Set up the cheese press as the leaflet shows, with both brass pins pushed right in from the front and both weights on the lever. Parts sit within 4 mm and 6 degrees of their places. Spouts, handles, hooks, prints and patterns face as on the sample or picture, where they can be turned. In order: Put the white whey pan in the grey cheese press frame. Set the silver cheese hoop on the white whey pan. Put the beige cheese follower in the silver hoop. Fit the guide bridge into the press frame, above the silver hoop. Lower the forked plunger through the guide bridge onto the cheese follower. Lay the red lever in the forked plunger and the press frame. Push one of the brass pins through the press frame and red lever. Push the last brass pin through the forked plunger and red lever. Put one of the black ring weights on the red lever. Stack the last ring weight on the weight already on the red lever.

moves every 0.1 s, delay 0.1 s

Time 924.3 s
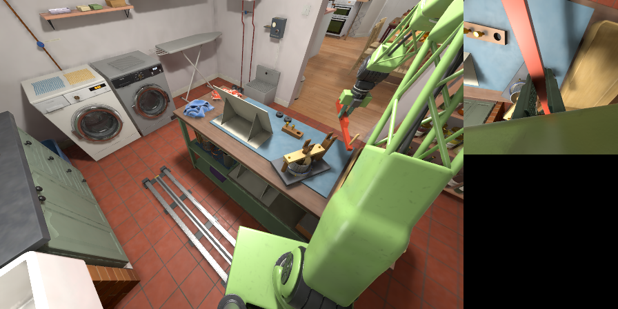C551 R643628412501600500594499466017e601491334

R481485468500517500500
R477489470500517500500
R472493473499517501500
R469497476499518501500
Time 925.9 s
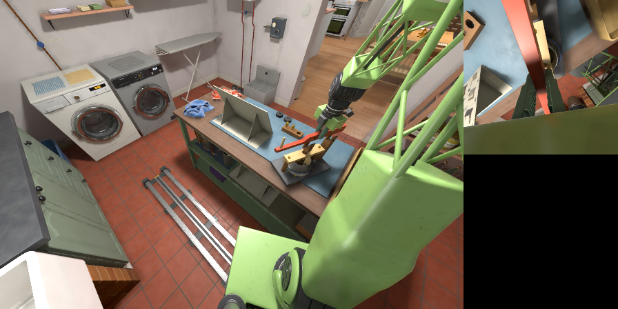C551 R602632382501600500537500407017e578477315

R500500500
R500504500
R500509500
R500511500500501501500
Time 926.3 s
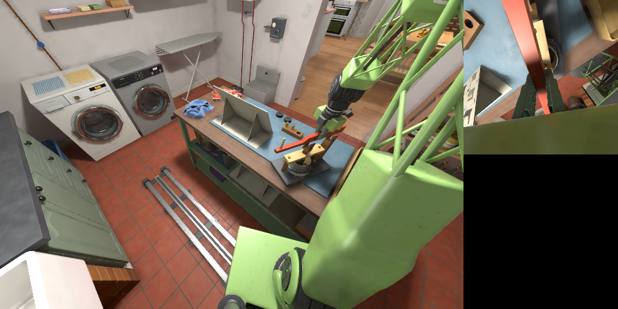C551 R602634382501600500537500407017e579477317

R500511499
R500512500
R499513501
R500516500
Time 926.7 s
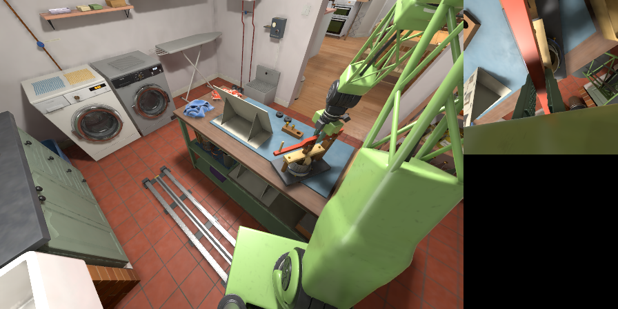C551 R602640382500600500536500407017e581480321

R500518499
R500515500
R500509500
R500504500
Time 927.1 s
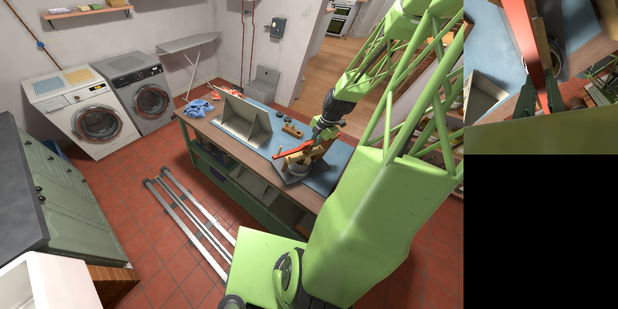C551 R602646381500600500536500407017e582483327

R500501500
hold
hold
R500501500500500500515
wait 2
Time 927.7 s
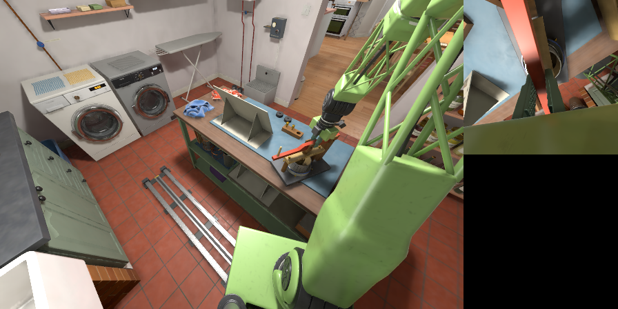C551 R602646381500600500536500407023e583483327

hold
R500494500
R500483500
R500474501500499499500
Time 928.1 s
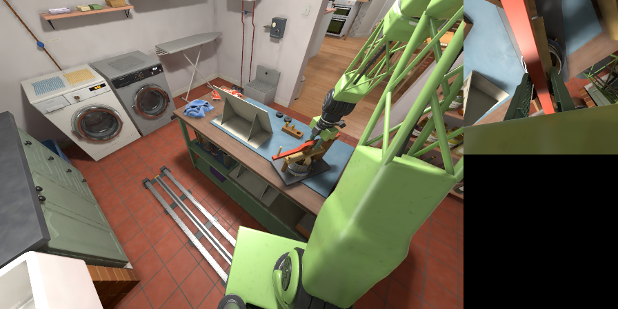C551 R602645381500600500536500407032e582481324

R500469504501499499500
R501475517502497497500
R503486535503495495500
R504498549504493493500
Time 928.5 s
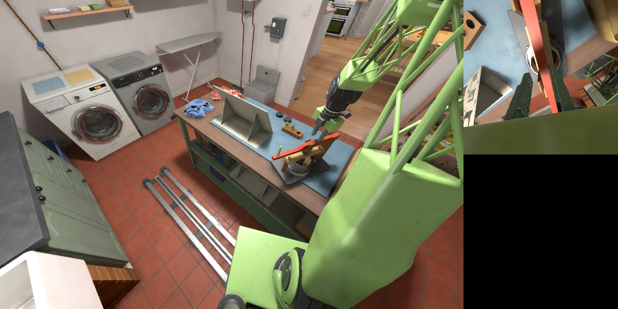C551 R602633387504600503540501408032e578479320

R504504552505493492500
R503508551506493492500
R504513551506493493500
R504516550506492493500
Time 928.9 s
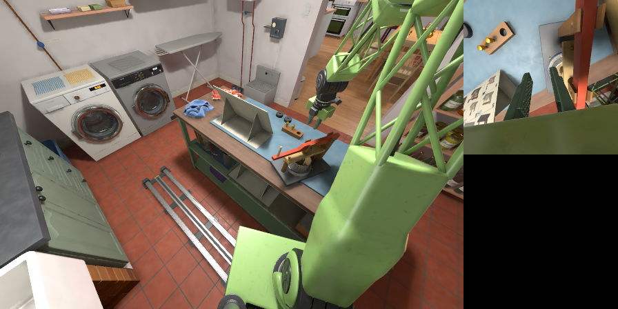C551 R604635410514598511550502413032e576485333

R504519548506492492500
R503523547506493492500
R503527545505493492500
R503528543505493492500
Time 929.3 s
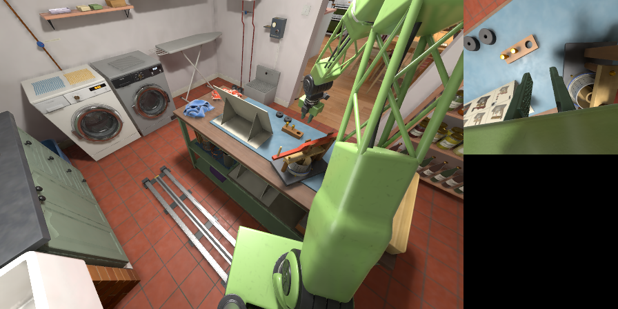C551 R605644431523595520559503420032e576495349

R503529540506493493500
R503529536506493494500
R502528532505494494500
R502527528504494494500
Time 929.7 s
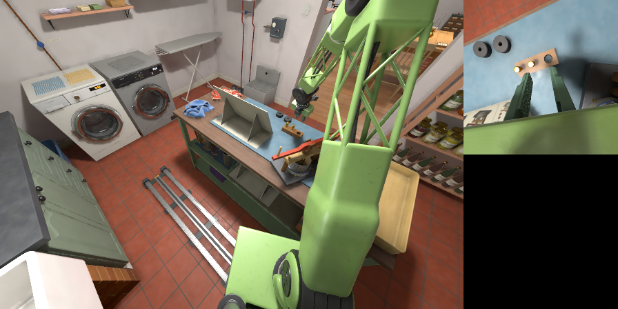C551 R607657448530590530568502426032e575507364

R501524521503495495500
R501520513503496496500
R500511506
R500504502
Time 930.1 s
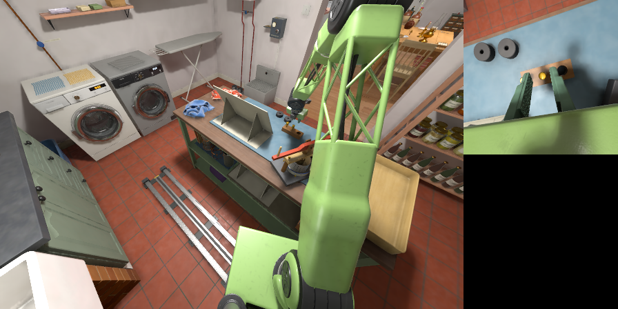C551 R607666456534587536572500431032e575514371

hold
hold
R501508500
R501515500
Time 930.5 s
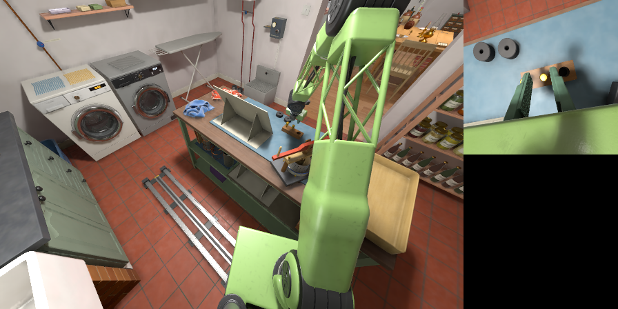C551 R607667456534587536572500431032e575515372

R501519500
R500517499
R500516500
R500515500
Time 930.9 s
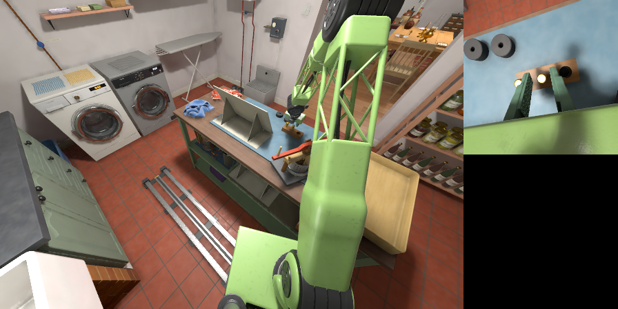C551 R607675456534587536572500431032e576520377

R500508500
R500502500
hold
hold
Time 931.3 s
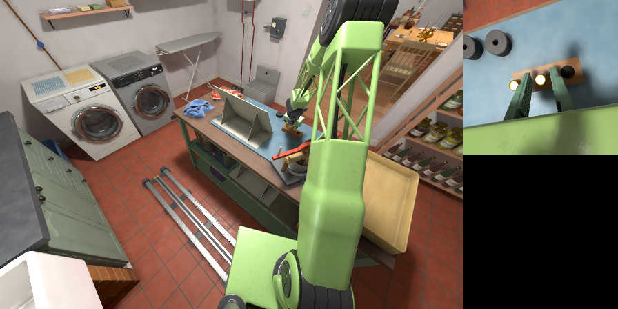C551 R607678456534587536573500431032e576522378

R500500500500500500477
hold
hold
hold
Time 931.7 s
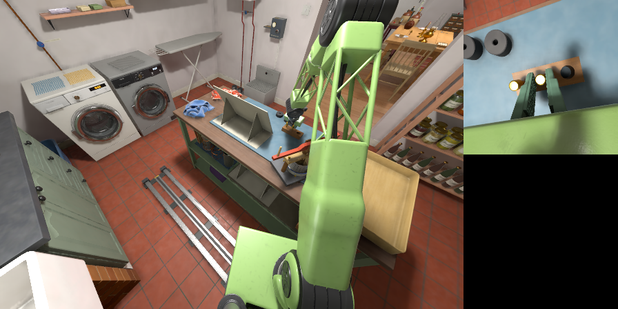C551 R607678456534587536573500431017e576522378

hold
hold
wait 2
R500488499
R500477499
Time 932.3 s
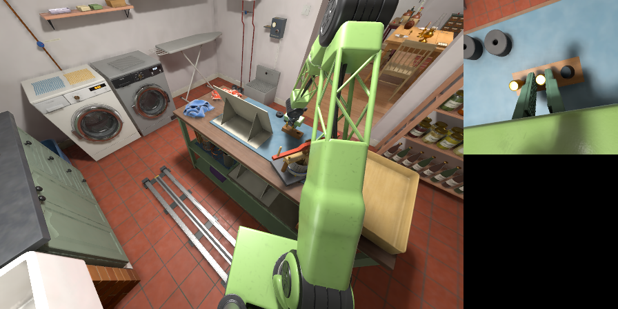C551 R607678456534587536573500431017e576521377

R500472499
R500476500498499500500
R500484498495498501500
R500491496494497501500
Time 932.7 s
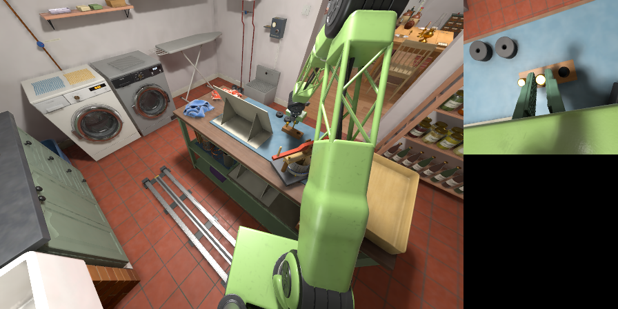C551 R607666456534587535573499432017e576514371

R501496495493496501500
R501495494492496502500
R501494494491496502500
R501495492490495502500
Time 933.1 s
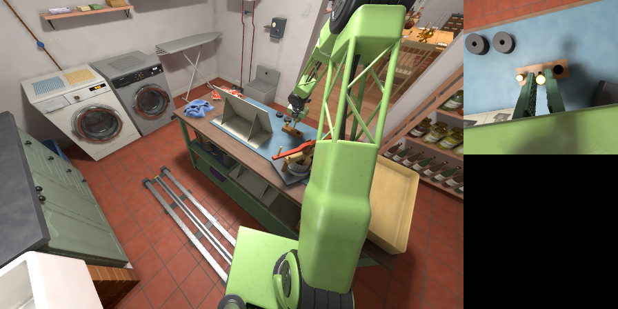C551 R608664453530592526577493437017e577513369

R500495490490494502500
R502494489488493502500
R502494486486492503500
R502494484484491504500
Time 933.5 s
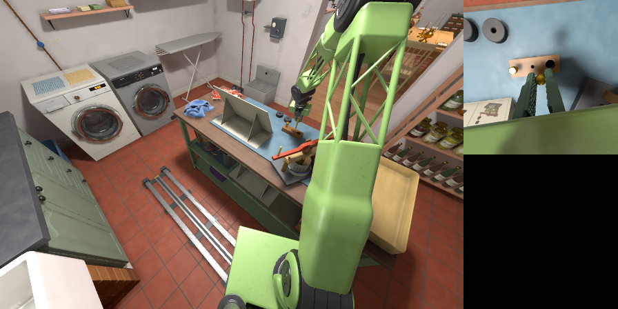C551 R608661449525596513583485446017e579512368

R503493483483491503500
R504493484483492503500
R504493483484492503500
R504493483484491503500
